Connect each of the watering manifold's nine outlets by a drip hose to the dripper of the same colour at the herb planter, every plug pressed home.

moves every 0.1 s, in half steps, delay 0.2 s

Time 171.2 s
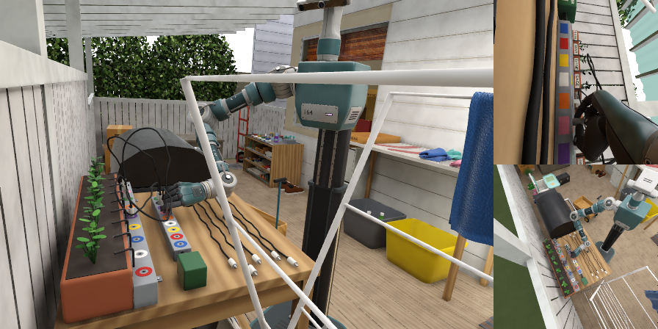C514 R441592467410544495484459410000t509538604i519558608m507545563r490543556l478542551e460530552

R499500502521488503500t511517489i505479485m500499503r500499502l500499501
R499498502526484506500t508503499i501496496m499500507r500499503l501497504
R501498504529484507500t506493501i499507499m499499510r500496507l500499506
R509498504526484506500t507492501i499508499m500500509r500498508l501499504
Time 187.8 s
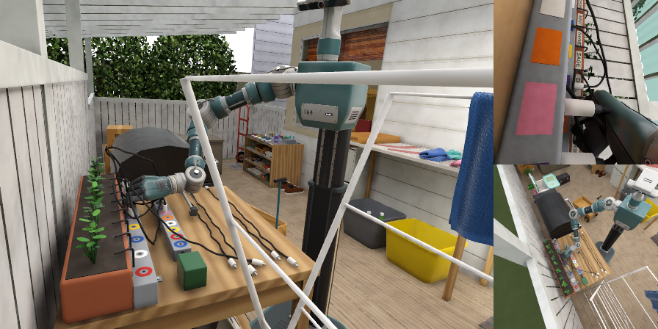C514 R414586464408539498486461409000t510540604i519560607m506545563r490543556l478542551e459527554

hold
hold
R511532510
R515534510500496506500
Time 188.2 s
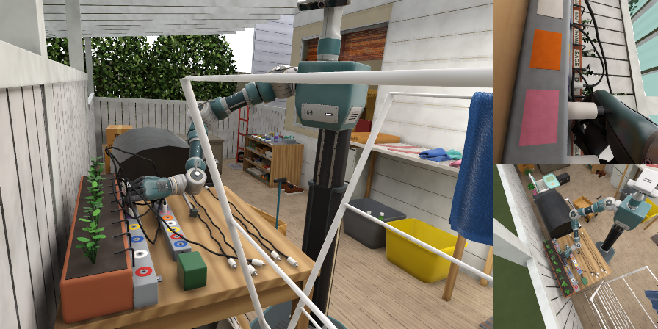C514 R414586464408539498484459410000t510540604i519560607m506545563r490543556l478542551e459528554

R517534508500498506500t512525481i506472480m500500499
R518534504499498504500
R515536500
R509530502500496506500t513525480i507471478
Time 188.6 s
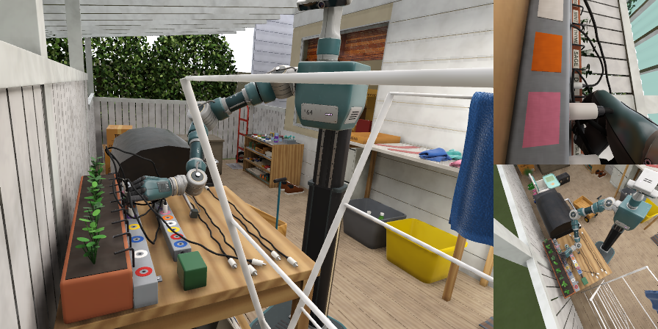C514 R415587464408539498484457411000t509541604i519560607m506545563r490543556l478542551e459529554

R505530505498496507500
R504530509498498507500
R507530511498498507500
R509532510498498509500
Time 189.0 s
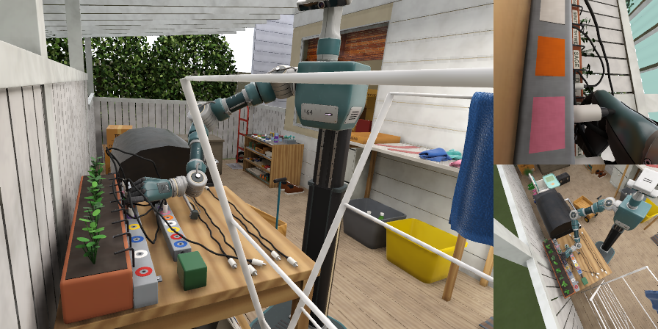C514 R415588464408540497483455412000t508541604i518560607m506545562r490543556l478542551e460529554

hold
hold
R510530508
R507520504506496507500t513522483i506473481m500500501r500500501
R502500499514492507500t510511495i503484491m500499505r500499504l501499503e494486500
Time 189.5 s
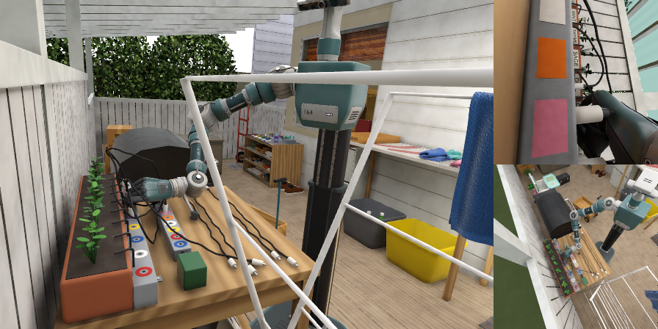C514 R415588464408539497483454413000t508541604i518560607m506545562r490543556l478542551e460530554

R499492498520492507500t508496502i500499499m500497508r500498509l501497505
R499492498522492507500t506490502i499505500m500499508r500499506l500498504
R504494499524492504500t507489501i498506500m500500506r500499504
R512494499523492502500t507490501i498506500m500501505r500500504l500500502
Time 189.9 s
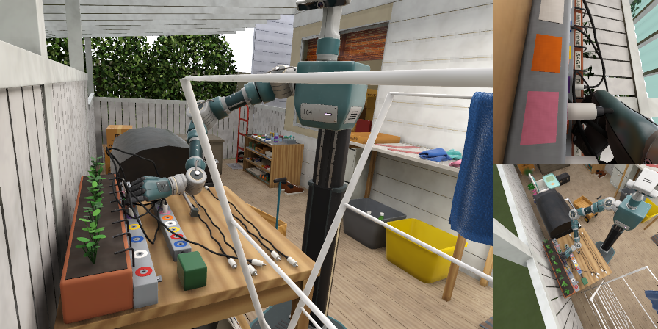C514 R415587463408540499486464408000t512537606i519560607m506543568r490541561l479540555e458526554

R528490497517496502500t506493501i499502501m500500502
R548480494m500500502
R558458491501498496500t503498500i500499500r500500501l500500502
R555428490500498485500t501500500
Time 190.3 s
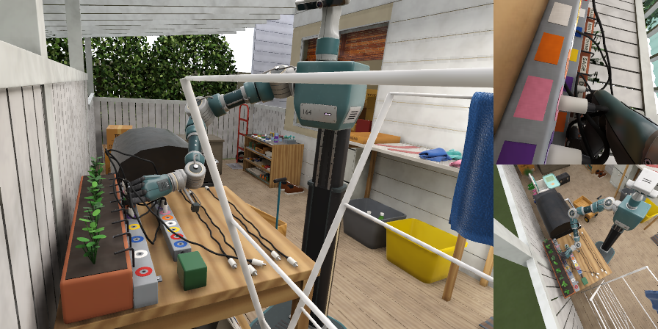C514 R418585463408539501489478403013t519526607i517566608m506544574r490541566l478539557e457523555

R551410489500498477500t499502500e483448521
R548416485498498469500t497503500l501500501
R552434478499498463500t497503500
R561456472500496461500
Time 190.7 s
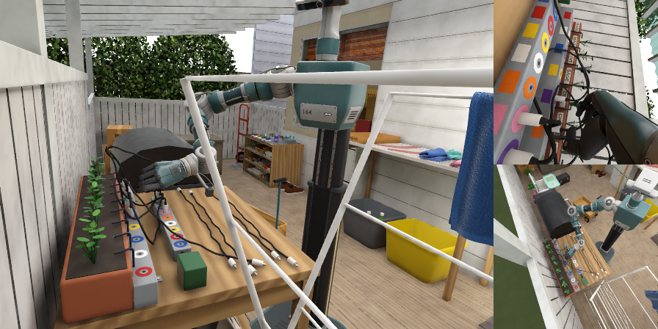C514 R429571461413550499489479403013t520526607i517565608m506543574r490540566l478539559e455515559

R566474466499496463500
R565486464499496463500
R563494465498496461500
R562500467500498461500e495494474
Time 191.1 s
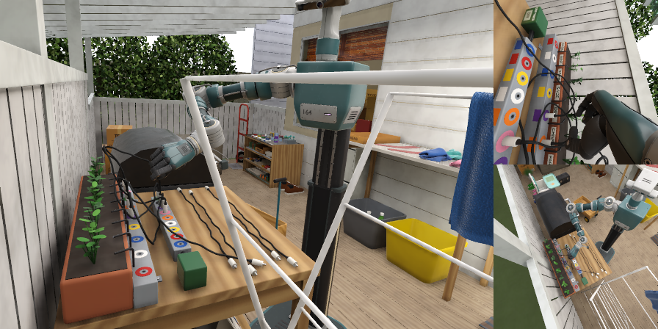C514 R442563454430572497486482403011t518529607i517565608m506543574r490540566l479539559e453512556

R560504468501498463500e495492472
R558506468499496463500
R558506468498496461500
R558506468498498461500
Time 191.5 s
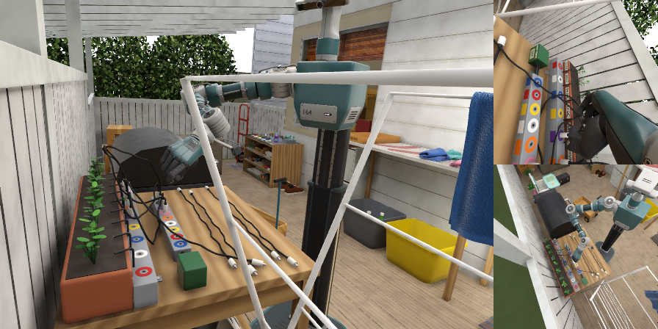C514 R455564447453588495484486402011t518529607i517565608m506543574r490540566l479539559e452511550

R557508466499498463500
R558512468499496463500
R558514468499496463500
R558518468498496461500
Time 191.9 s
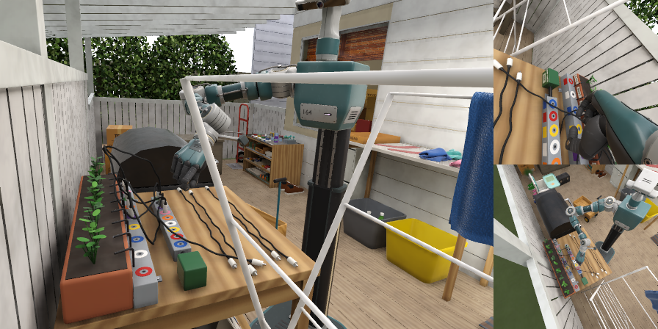C514 R468566440479598494483490402011t518529607i517565608m506543574r490540566l479539559e453513544

R558522468500496461500e505512472
R557526466501496463500e506514469
R557532466499498463500e511524470
R559540466499498463500e514532474
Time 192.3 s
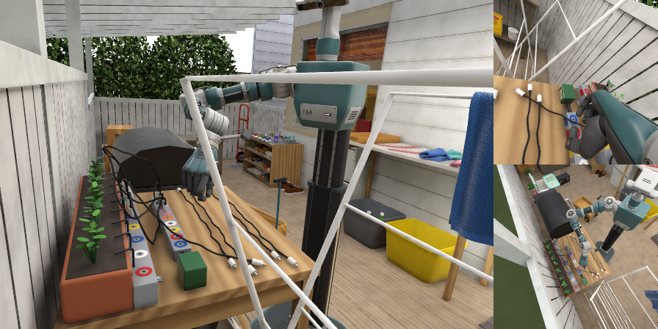C514 R481571433508599493483494402011t518529607i517565608m506543574r490540566l479539559e454516538

R559546466498496461500e519536468
R561554465498496461500e522540465
R561560465498498468500
R561562465498498476500
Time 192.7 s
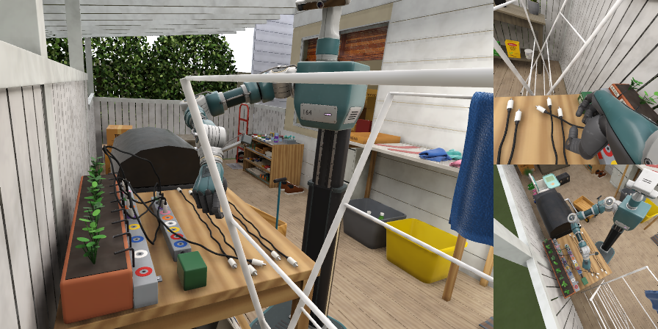C514 R494579426535593493485498401011t518529607i517565608m506543574r490540566l479539559e458523531

R556554469498500486500
R545542476500500494500
R529526484
hold
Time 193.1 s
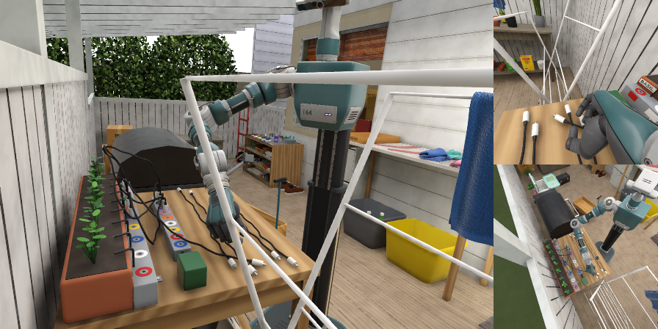C514 R506591418549587493486500401011t518529607i517565608m506543574r490540566l479539559e464532523

hold
R502498501
hold
R510504497497502503500
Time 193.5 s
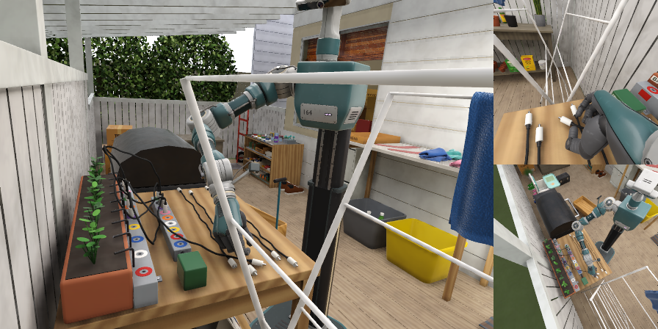C514 R508594417550587493486500401011t518529607i517565608m506543574r490540566l479539559e465533522

R517512495493506506500
R526524495487510507500
R530534494480514511500
R526536495481514513500
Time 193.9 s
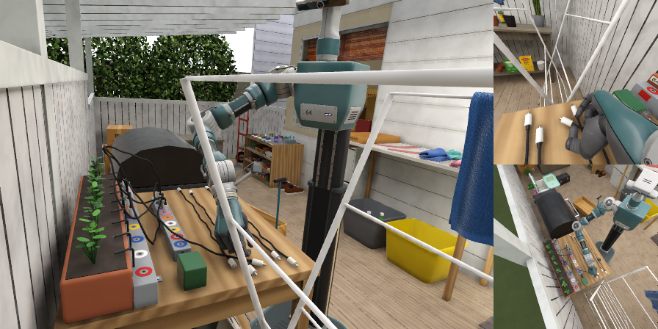C514 R510595416547587489483497401011t518529607i517565608m506543574r490540566l479539559e467537523

R516530498484510510500
R506520500491506506500
R501512502
hold
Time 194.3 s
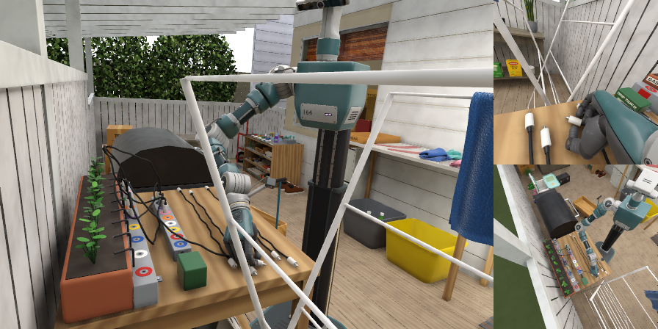C514 R514602415540588474476483404011t518529607i518565607m506543574r490540566l479539559e475548528

hold
Rt499504500i500495501
hold
Ri500495500
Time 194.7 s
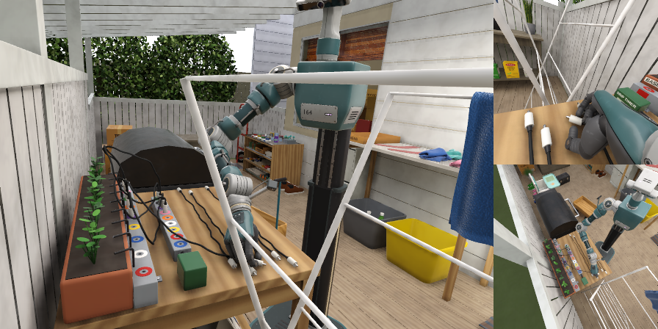C514 R514602415539588473476482405010t518529607i518565607m506544575r490540566l479539559e475548528

Rt500503500i501495500
Ri501495500
R500508500t499502500i501495500
Rt499500499i500498498
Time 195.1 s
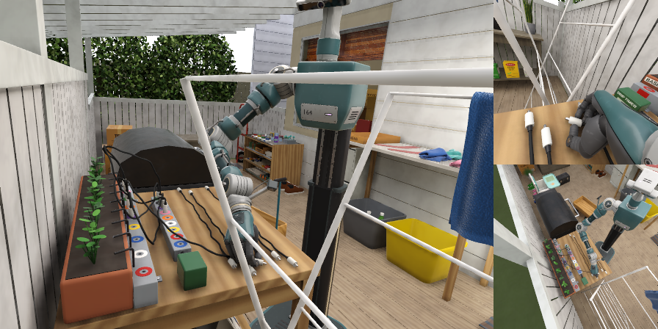C514 R514602415539588474476482405004t519533607i518559608m506543574r490540566l479539559e475548528

Rt500505497i501494496m500500497r500500497l500500498
Rt500510494i502489493
Rt500512494i502488493m500500497r500500497l500500497
Rt500513494i502487493m500500497r500500497
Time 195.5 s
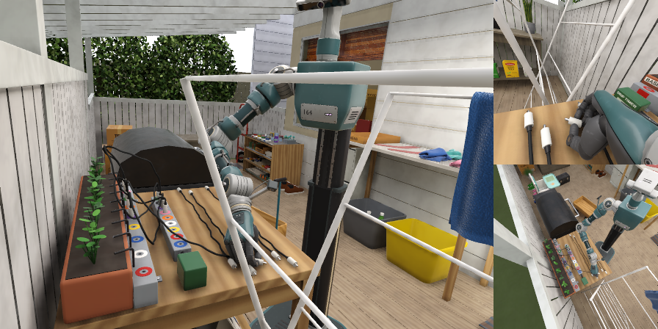C514 R514602415538589474476482405002t519533606i519557607m506544573r490540565l479539558e475548528

Rm500500497r500500497l500500498
Rm500500497r500500497l501501498
Rt500514493i500486492m500500497r500500497l501501498
R501506502500500500500
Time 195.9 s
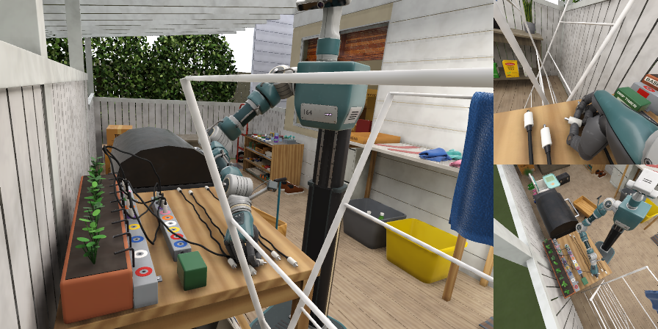C514 R514602415538588474476482405002t519534606i521557608m506544569r490540562l479539555e475548528

Rm500500497r500501497l500500498
hold
Ri500485491m500500497l500500498
R502500501
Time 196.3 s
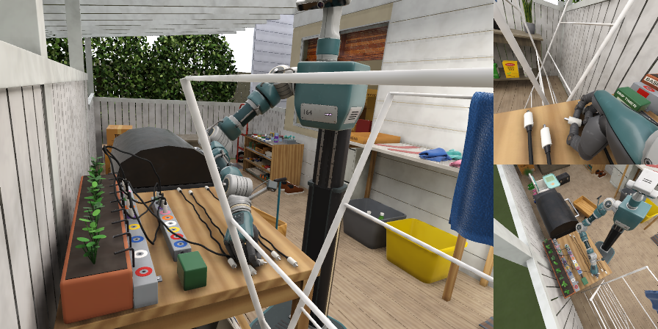C514 R514602415539588473475482405002t519534606i521557608m506544566r491541559l479540553e475548528

R501478502501500502500m500501498r499501498l500501499
R501450502502500506500e480478501
R494422508503498518500t500511495i501489494m500501499
R488412516506498530500t501509496i501490495r500502499l500501499
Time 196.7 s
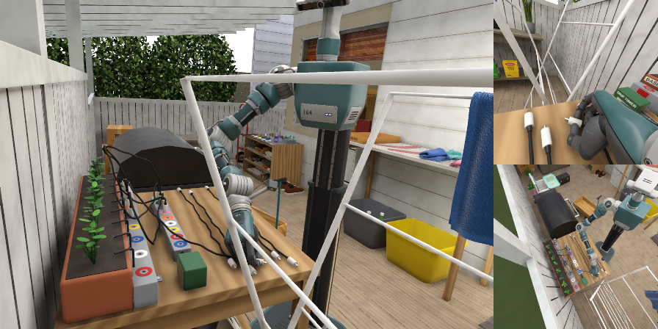C514 R514600415538589474475482405002t518534606i520557608m506544563r490542557l479541551e474547528

R476422525508498537500t501510495i502489494
R463440532508496539500t501512494i502488493
R456456538508496539500t501514493i501487492
R456464538508496537500t502515491i498486490
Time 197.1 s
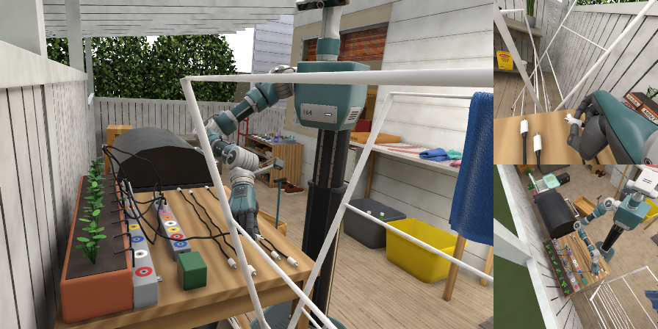C514 R509583419518596478480481404002t518534607i522557609m506545563r490543556l478542550e467539529

R459472540510496537500t504515491e474462511
R458474538510498539500t504513492i501487491e476464510
R458476538508498539500t503515492i503486491e480468511
R458478538508496539500
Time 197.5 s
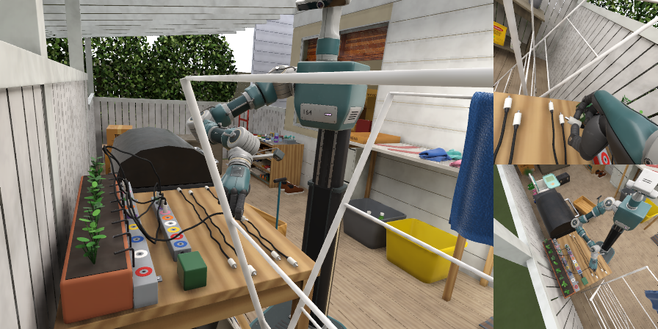C514 R498576427492598484488483402002t518534607i519557609m506545563r490543556l478542550e462532532

R460478537508496537500t501511495i502489494
R460480535508498537500t500507497i501493496
R458480536508498537500
R458480538508498539500
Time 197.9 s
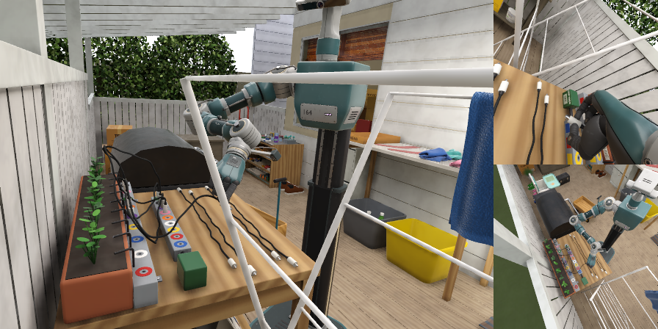C514 R487571436465593488494485401002t518534607i518557609m506545563r490543556l478542550e459527535

R456480538508498539500t501507496
R454484539508498539500
R450486540508496537500e489476530
R449490542508496537500e490476534
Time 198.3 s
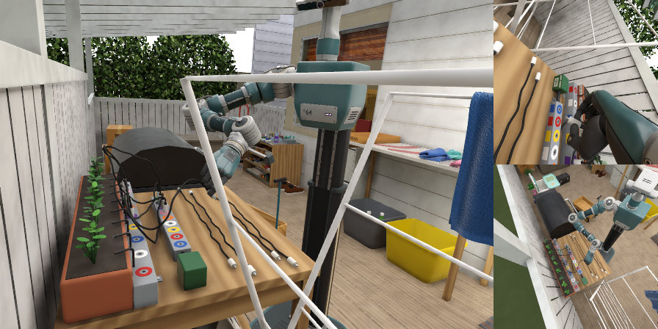C514 R476567444441580492499490401002t518534607i518557609m506545563r490543556l478542550e457523540

R443496544508498539500e490480542
R437506545508498537500
R436522540507498533500
R443540534505498526500
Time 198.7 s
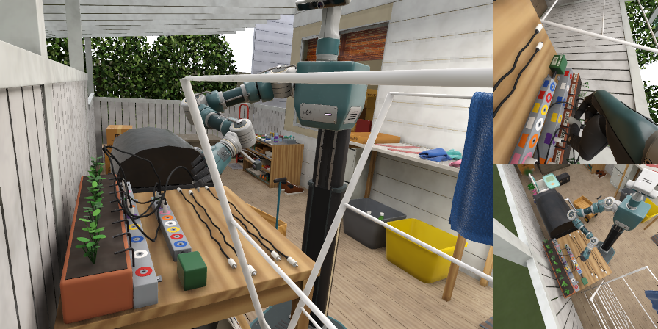C514 R464565453421561495503496400002t518534607i518557609m506545563r490543556l478542550e455519548

R463548518504500515500
R481544507502500506500
R496526499
hold
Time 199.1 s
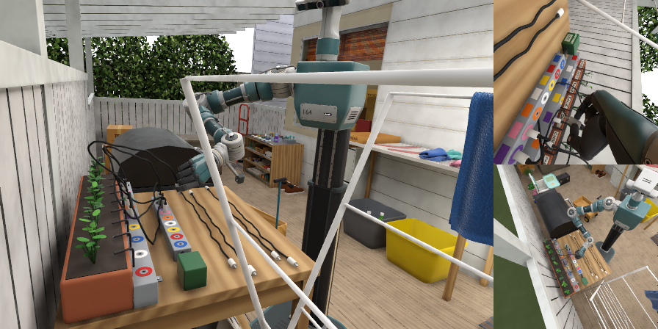C514 R452572459412548496504500400002t518534607i518557609m506545563r490543556l478542550e456521553

hold
hold
hold
hold
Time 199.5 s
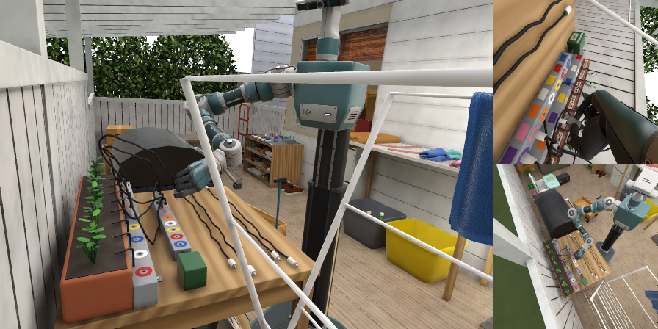C514 R452575458412548496505500400002t518534607i518557609m506545563r490543556l478542550e456521553

hold
hold
hold
hold
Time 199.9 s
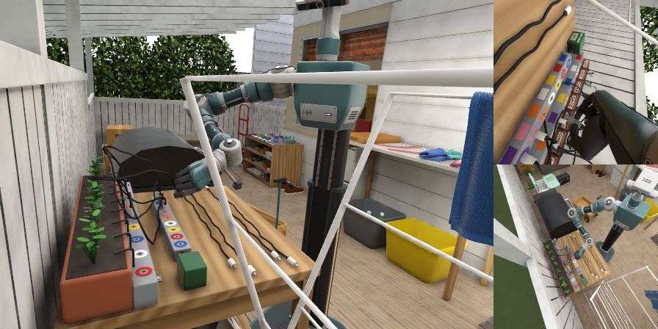C514 R452575458412548496505500400002t518534607i518557609m506545563r490543556l478542550e456521553

hold
hold
hold
R503514497502500501500
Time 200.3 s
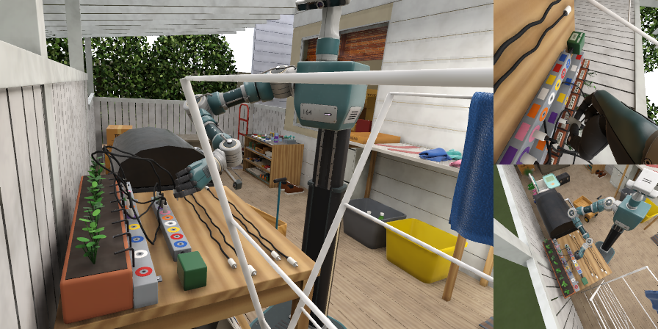C514 R452575458412548496505500400002t518534607i518557609m506545563r490543556l478542550e456521553

R503528497503500505500t500507497
R503542495507500511500e507520478
R503548495507498513500e507520473
R490542494507498513500
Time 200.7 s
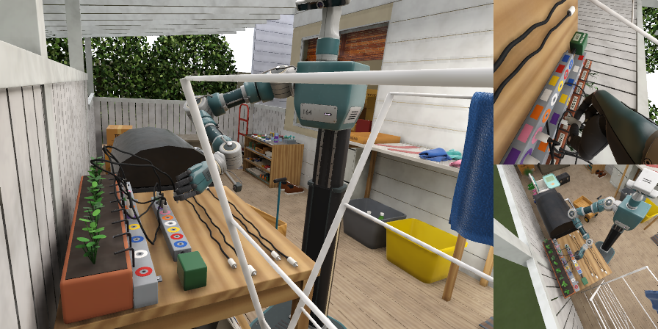C514 R452578458411546497505502400002t518534607i518557609m506545563r490543556l478542550e457524550

R479530497507500511500
R473516501506500509500
R480508501503500505500
R488500501
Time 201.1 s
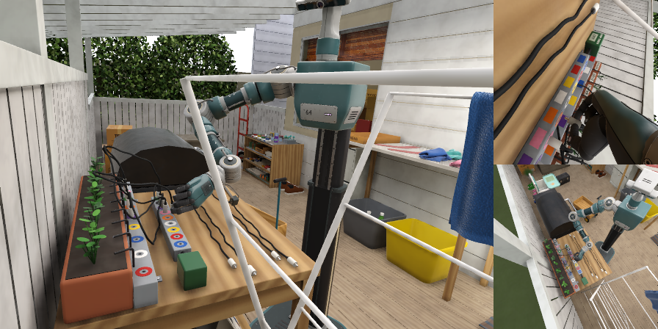C514 R448586457408538499505508400002t517534607i518557609m506545563r490543556l478542550e458527547

R498498499501500502500
hold
hold
hold
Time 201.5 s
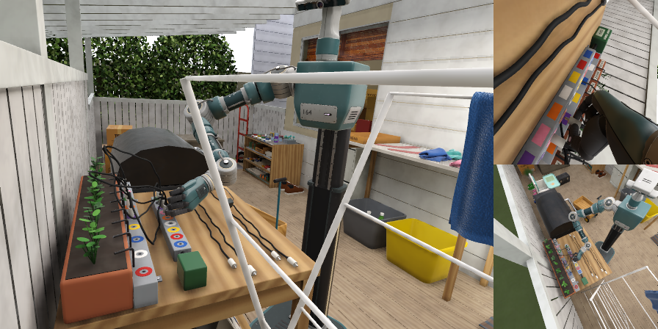C514 R446587457407536499504509401002t517534607i518557609m506545563r490543556l478542550e458526547

hold
hold
hold
hold
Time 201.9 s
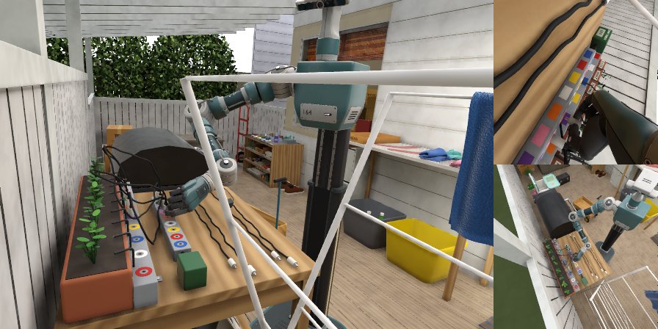C514 R446587457407536499504509401002t517534607i518557609m506545563r490543556l478542550e458526547

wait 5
R502502499498500499500t500508496i502491495
R502504499495500497500t500509495i502491494
R502506499
R502508501
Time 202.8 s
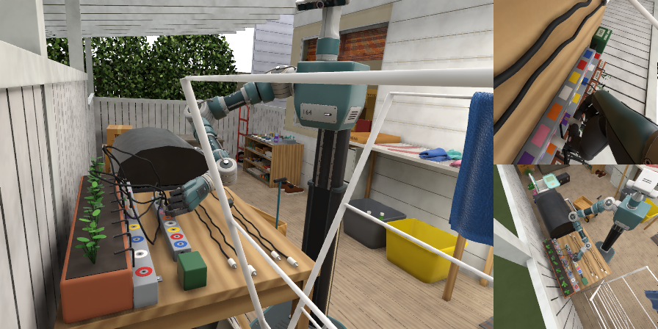C514 R446587457407537499505508400002t517534607i518557609m506545563r490543556l478542550e458527548

R502508501499500498500i502490494
R502508501499500496500
R505508503501500496500t502511495i503488493
R508508506500500494500t503513493i503487491
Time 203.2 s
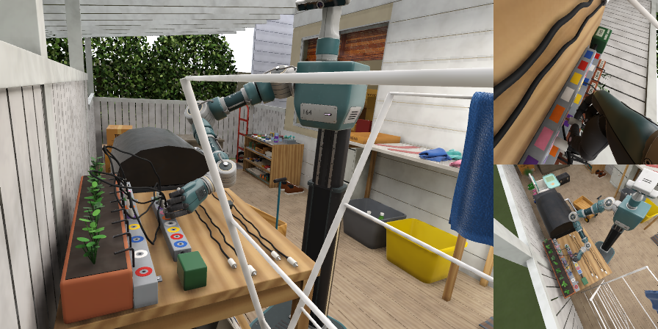C514 R445589457408538498505506400002t516534606i518557609m506545563r490543556l478542550e458527548

R506510507500500494500t503514492i502485490
R502508508499502496500t504516491i501483489
Rt503518490i504481487
Rt503519489i504481486
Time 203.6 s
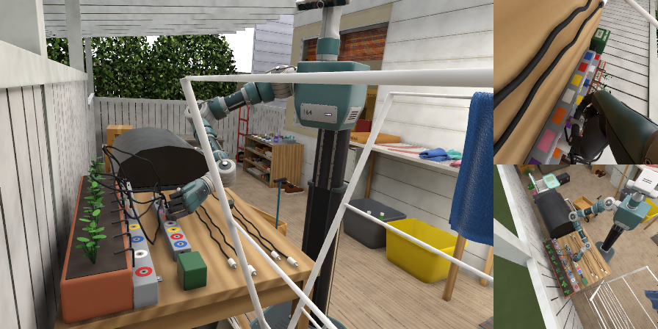C514 R446590457409542498505506400002t516534606i518558609m506545563r490543556l478542550e458527548

R503506503502500499500
hold
hold
hold
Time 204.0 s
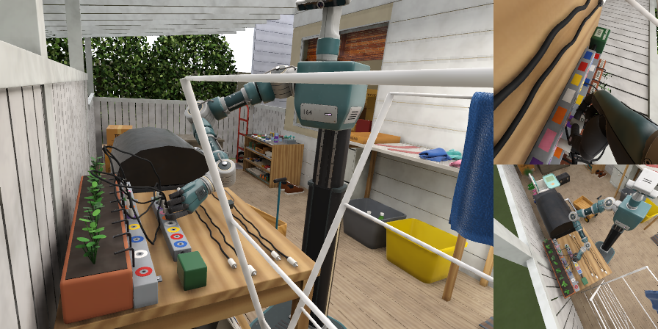C514 R446590457409542498504505400002t516534607i519558609m506545563r490543556l478542550e458527548

hold
hold
hold
hold
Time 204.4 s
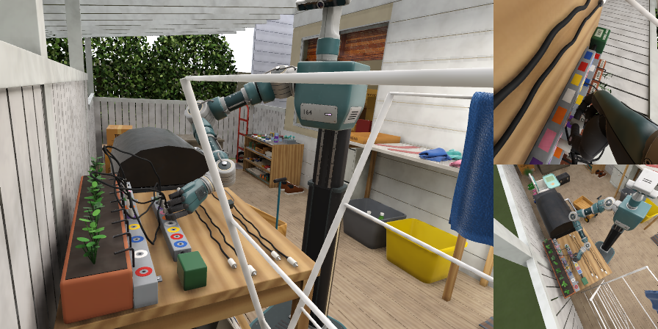C514 R446590457409542498504505400002t516534607i519558609m506545563r490543556l478542550e458527548

Rt505526482i506474478l500500501
R503506503500500500500t506529478i507472474
R503510505494504500500i507471474
R503514505487508499500
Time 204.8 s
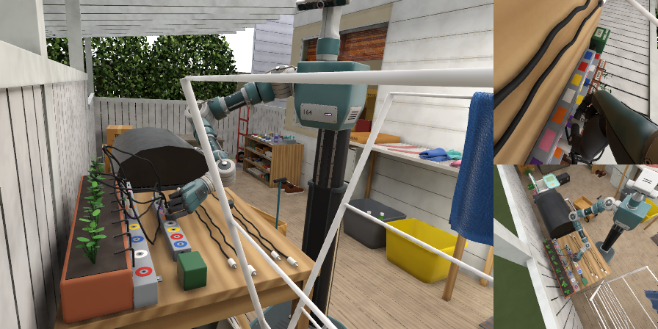C514 R446590457409542498504505400002t516534607i519558609m506545563r490543556l478542551e458527549

R505516505485510498500i508471473
R507518504485510498500
R508520506485510500500
R508522508487508499500
